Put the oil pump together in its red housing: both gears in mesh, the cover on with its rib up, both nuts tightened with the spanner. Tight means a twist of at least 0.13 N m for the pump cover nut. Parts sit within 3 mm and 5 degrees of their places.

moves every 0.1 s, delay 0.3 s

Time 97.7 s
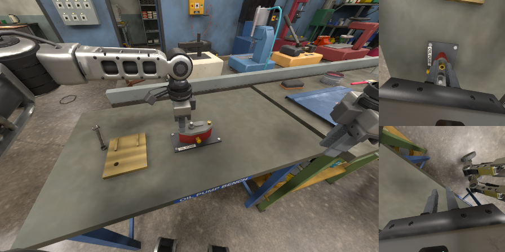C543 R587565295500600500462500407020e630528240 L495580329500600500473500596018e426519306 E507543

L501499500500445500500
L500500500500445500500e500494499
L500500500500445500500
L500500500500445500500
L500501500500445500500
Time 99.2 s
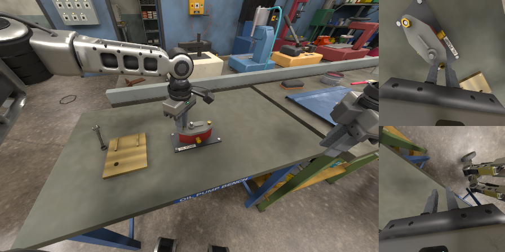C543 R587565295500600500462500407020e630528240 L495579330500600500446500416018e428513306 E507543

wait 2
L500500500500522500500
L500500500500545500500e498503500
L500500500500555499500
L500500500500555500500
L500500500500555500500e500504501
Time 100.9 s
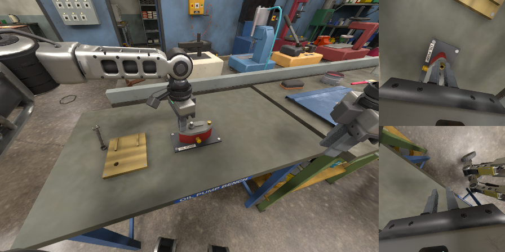C543 R587564295500600500462500407020e630528240 L495579330500600500476500597011e426519306 E507543

L500500500500555500500
L500500500500556500500
L500500500500556500500e502503501
L500500500500555500500
L500500500500555500500
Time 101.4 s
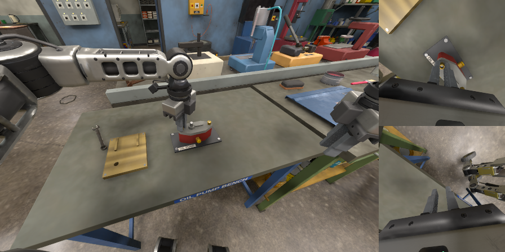C543 R587564295500600500462500407020e630528240 L495579330500600500570500572011e426521307 E507543

L500500500500555500500e502503501
L500500500500555500500
L500500500500555500500
L500500500500555500500e500500500
L500500500500556500500
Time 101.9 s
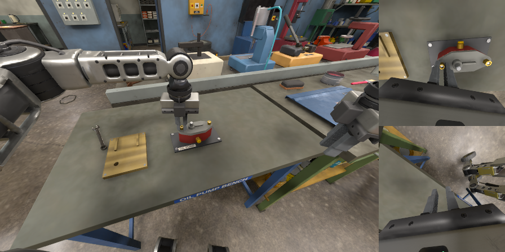C543 R587564295500600500462500407020e630528240 L495579330500600500599500489011e426523307 E507543

L500500500500552500500
L500500500500533500500
hold
L500500500500502500500
hold
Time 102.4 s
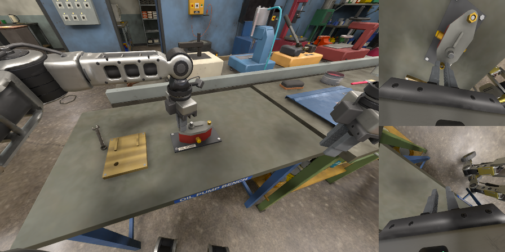C543 R587564295500600500462500407020e630528240 L495579330500600500548500412011e426524307 E507543

L500500500500500500510
L500500500500500500507
hold
hold
L500500500500496500500
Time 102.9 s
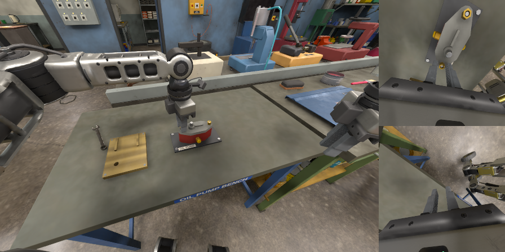C543 R587564295500600500462500407020e630528240 L495579330500600500544500410019e426524307 E507543

L500500500500477500500
L500500500500457500500e501496500
L500500500500448500500
L500500500500446500500
L500500500500445500500e501497500
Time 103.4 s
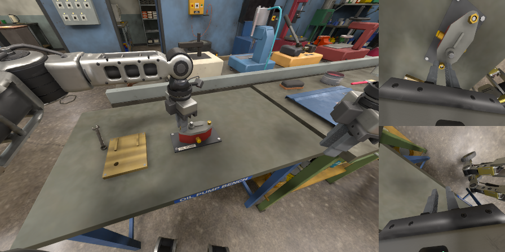C543 R587564295500600500462500407020e630528240 L495580329500600500563500422018e426524307 E507543

L500500500500445500500
L500500500500445500500
L500500500500445500500e502495500
L500500500500445500500
L500500500500445500500
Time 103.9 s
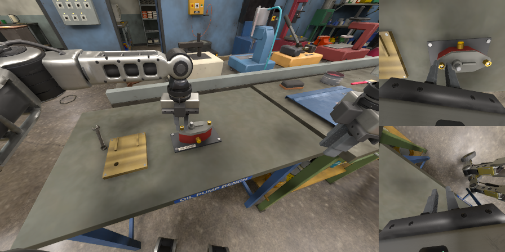C543 R587564295500600500462500407020e630528240 L495580330500600500599500510018e426523307 E507543

L500500500500445500500e502496500
L500500500500445500500
L500499500500445500500
L500500500500445500500e501497500
L500500500500445500500
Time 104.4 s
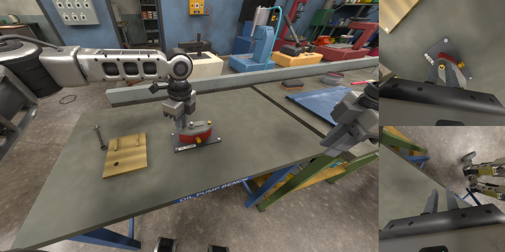C543 R587564295500600500462500407020e630528240 L495579330500600500544500590018e426521307 E507543

L500500500500445500500e500494499
L500500500500445500500
L500500500500445500500
L500500500500445500500e500495499
L500500500500445499500
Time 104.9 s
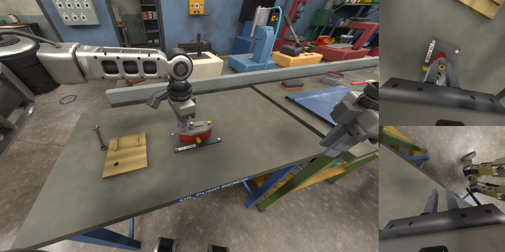C543 R587564295500600500462500407020e630528240 L495580330500600501448500585018e427519306 E507543

L500500500500445499500e501494499
L500500500500445500500
L500500500500445500500
L500500500500445500500e501493499
L500500500500445500500
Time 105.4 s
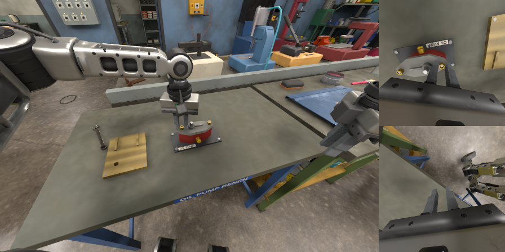C543 R587564295500600500462500407020e630528240 L495579330500600501400500502018e427516306 E507543

L501499500500449500500
L500501500500467500500
hold
hold
L500500500500500500482
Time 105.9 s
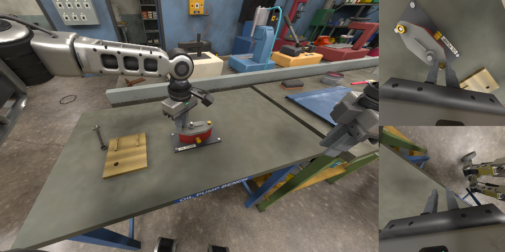C543 R587565295500600500462500407020e630528240 L495580330499600500441500420018e428514306 E507543

hold
hold
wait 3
L500500500500523499500e500500500
L500500500500545499500
L500500500500554500500
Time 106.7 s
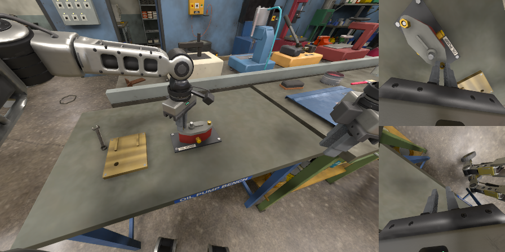C543 R587564295500600500462500407020e630528240 L495580330499600500445500417011e428514306 E507543

L500500500500555500500
L500500500500555500500e500504501
L500500500500555500500
L500500500500555500500
L500500500500555500500e501504501
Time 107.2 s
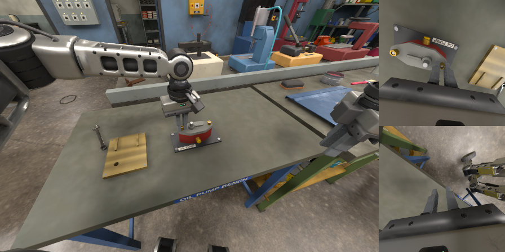C543 R587564295500600500462500407020e630528240 L495580330500600501403500474011e427516306 E507543

L500500500500555500500
L500500500500555500500
L500500500500555500500e501504501
L500500500500555500500
L500500500500555500500
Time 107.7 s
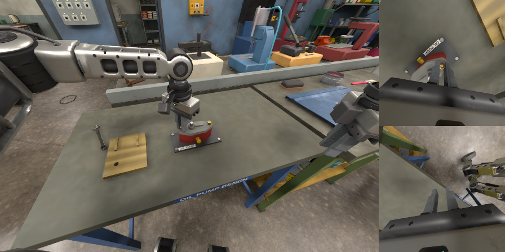C543 R587564295500600500462500407020e630528240 L495580330500600500426500568011e426518306 E507543

L500500500500555500500e501504501
L500500500500555500500
L500500500500555500500
L500500500500555500500e500501500
L500500500500556500500
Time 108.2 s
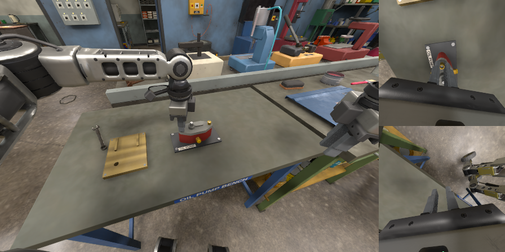C543 R587564295500600500462500407020e630528240 L495580330501600500518500598011e426521307 E507543

L500500500500556500500
L500500500500555500500
L500500500500555500500e500500500
L500500500500555500500
L500500500500555500500
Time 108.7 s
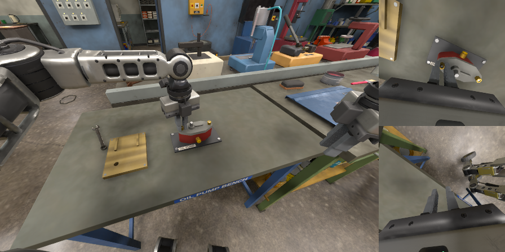C543 R587564295500600500462500407020e630528240 L495580329500600499593500537011e426522307 E507543

L500500500500555500500
L500500500500555500500e500500500
L500500500500551500500
L500500500500533500500
hold
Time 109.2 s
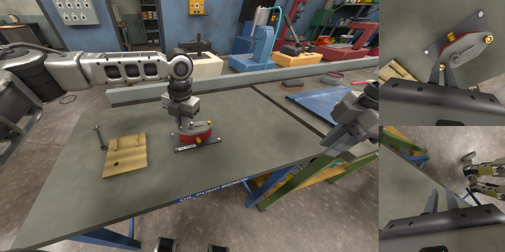C543 R587564295500600500462500407020e630528240 L495580329500600499581500441011e426524307 E507543

L500500500500502500500
hold
L500500500500500500510
L500500500500500500507
L500500500500496500500
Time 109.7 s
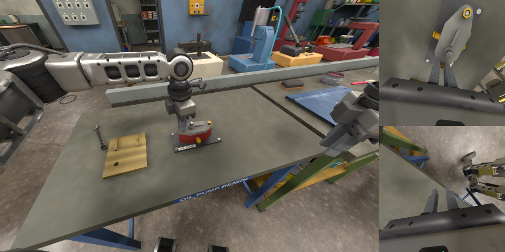C543 R587564295500600500462500407020e630528240 L495580329500600500543500410011e426524307 E507543

L500500500500478500500
L500500500500458500500
L500500500500447500500e501496500
L500500500500445500500
L500499500501445500500
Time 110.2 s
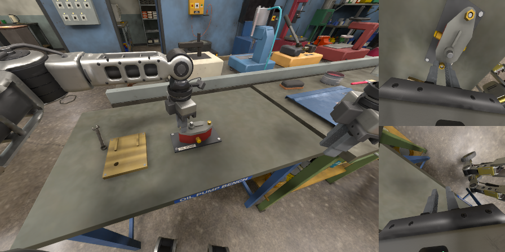C543 R587564295500600500462500407020e630528240 L495580329500600500555500416018e426524307 E507543

L500500500500445500500e501497500
L500500500500445500500
L500500500500445500500
L500500500500445500500e499495499
L500500500500445500500
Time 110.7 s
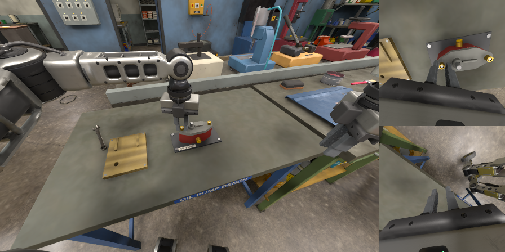C543 R587565295500600500462500407020e630528240 L495580330500600500600500499018e426523307 E507543

L500500500500445500500
L501500500500445500500
L500500500500445500500e502495500
L500500500500445500500
L500500500500445500500
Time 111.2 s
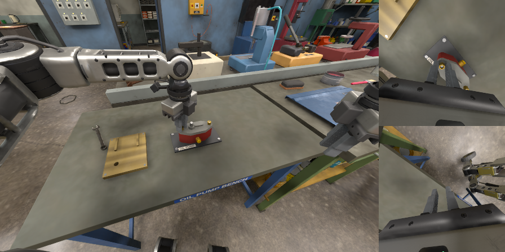C543 R587564295500600500462500407020e630528240 L495580330500600500545500589018e426521307 E507543

L500500500500445500500e500494499
L500500500500445500500
L500499500500445500500
L500500500500445500500
L500500500500445500500e501494499
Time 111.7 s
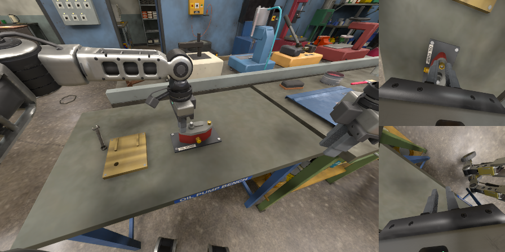C543 R587564295500600500462500407020e630528240 L495580330500600500458500591018e427519306 E507543

L500500500500445500500
L500500500500445500500
L500500500500445499500e500495499
L500500500500445499500
L500500500500445500500
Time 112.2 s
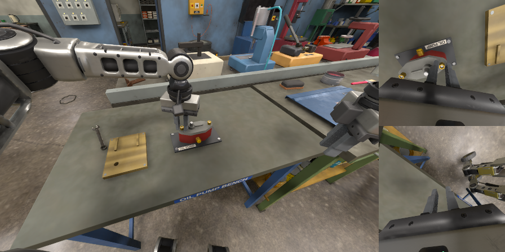C543 R587564295500600500462500407020e630528240 L495580330500600500401500512018e427516306 E507543

L500500500500449500500e502493499
L500500500500468500500
L500500500500488500500
L500500500
L500500500500500500482
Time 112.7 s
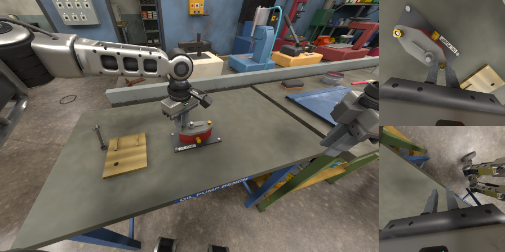C543 R587564295500600500462500407020e630528240 L495580330500600500435500424018e428514306 E507543

hold
hold
hold
hold
hold
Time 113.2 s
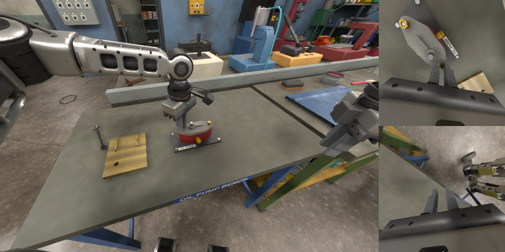C543 R587564295500600500462500407020e630528240 L495580330500600500444500417011e428513306 E507543

L500500500500522500500
L500500500500545500500
L500500500500554500500
L500500500500554500500e500504501
L500500500500555500500
L500500500500555500500
L500500500500555500500e498504500
